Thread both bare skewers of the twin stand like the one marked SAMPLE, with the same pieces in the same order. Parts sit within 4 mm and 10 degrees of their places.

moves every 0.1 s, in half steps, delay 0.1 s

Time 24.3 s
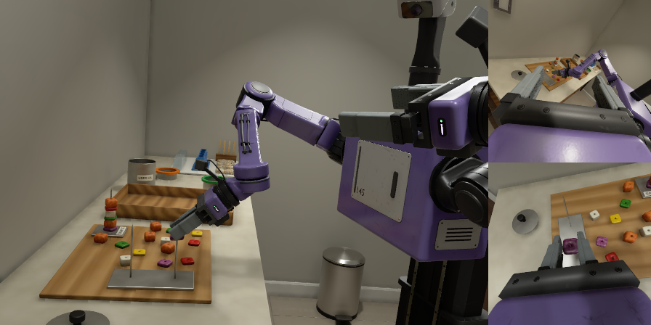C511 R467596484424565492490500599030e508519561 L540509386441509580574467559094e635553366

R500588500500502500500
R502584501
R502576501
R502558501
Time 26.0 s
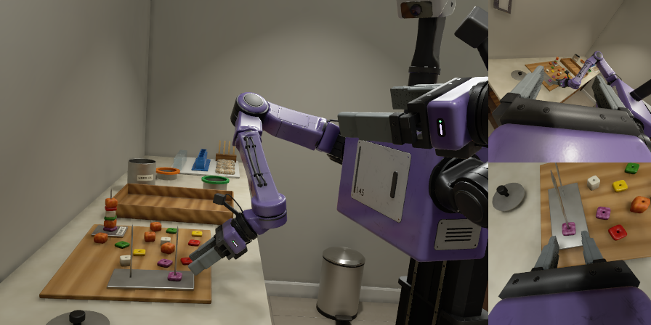C511 R483608487424565495492499600045e507523556 L540509386441509580574467559094e635553366

R424484582500514500500
R390494582500514500497
R376500577500514500500
R373502574500514500500
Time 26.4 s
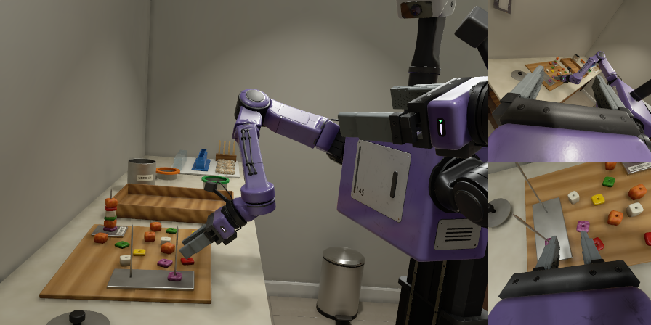C511 R467606500424565501500499600042e509523569 L539509386441510580574467559094e635553366

R373502574500514500500
R373502574499514502500
R373502576499514502500
R373502576499512502500
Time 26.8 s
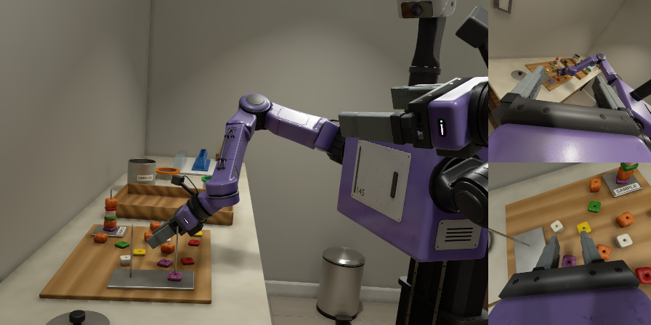C511 R446606513425565507509499600042e510526576 L540509386441509580574467559094e635553366

R373502574500512500500
R375502575500512500500
R376500573499514502500
R379502570499514502500
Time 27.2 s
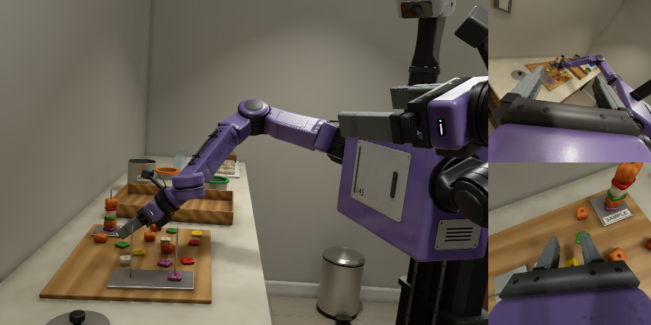C511 R425607525425565513516499599042e509530578 L540509386441509580574467559094e635553366

R394502560499512502500
R416500545
R451500526
R479498511
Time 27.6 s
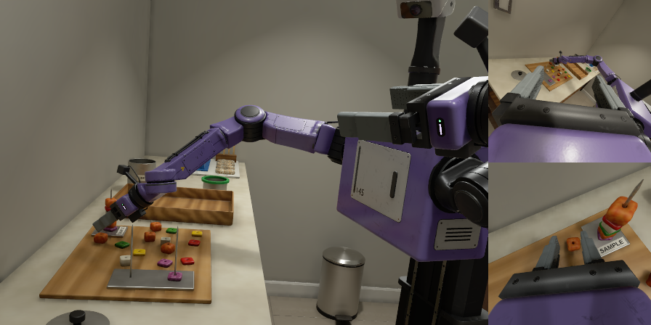C511 R409607534426565517521499598042e508535574 L539509386441510580574467559094e635553366

hold
hold
R500500500500502500500
hold
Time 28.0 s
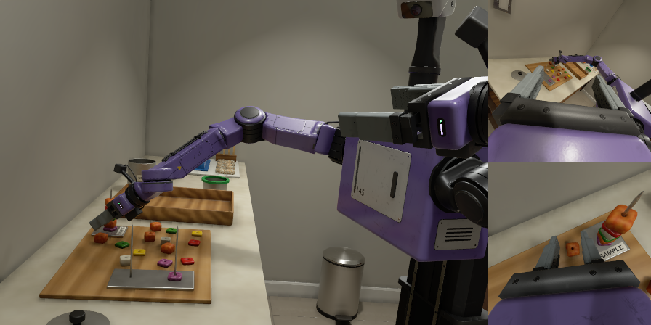C511 R409607535426565517521500598042e508535574 L540509386441509580574467559094e635553366

hold
hold
R502522501500502500500
R502542501500504500496
R502556501500506500500
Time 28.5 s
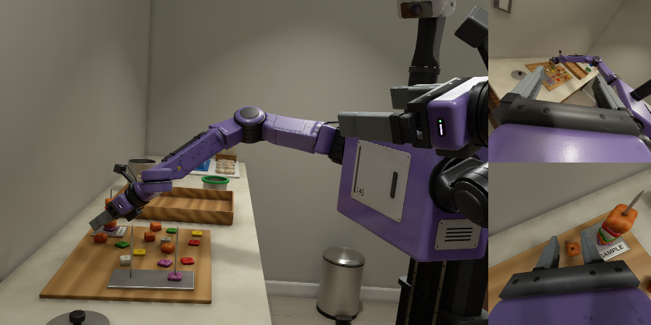C511 R409608535426565517523499597042e507536573 L540509386441509580574467559094e635553366

R500550500501504503496
R502534501
R502518501499502502496
hold
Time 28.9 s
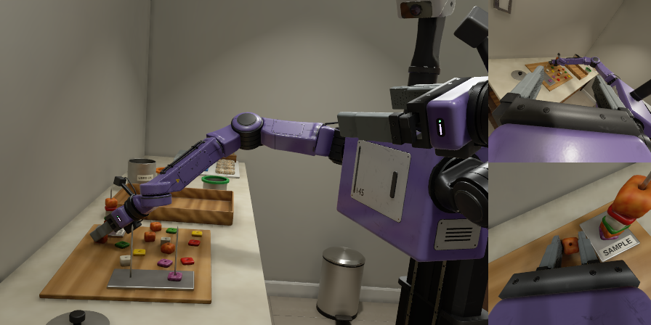C511 R409616535426564520525499597030e506540571 L539509386441509580574467559094e635553366

R500500500500500500496
R500500500
R500500500500500500496
hold
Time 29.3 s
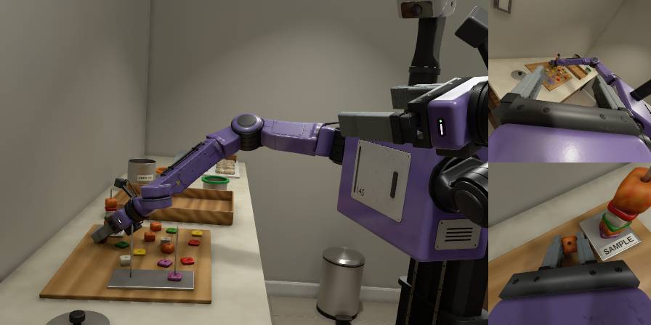C511 R409617535426564520525500597029e506540570 L539509386441509580574467559094e635553366

hold
R501474498
R507448494501498498500
R523422479500494500500
R547416460500490500500
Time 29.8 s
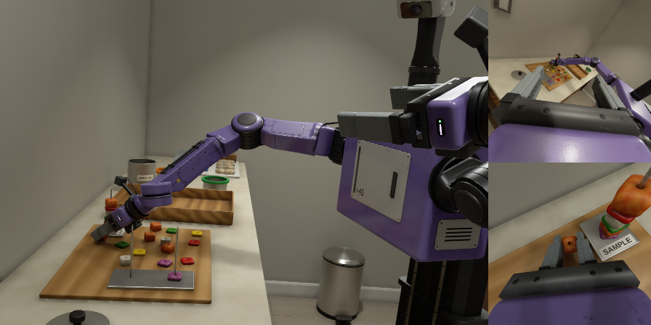C511 R410610534426564519524500597029e507536572 L539509386441509580574467559094e635553366

R570422439500486500500
R583434427500484500500
R593446420501484498500
R595452419501484498500
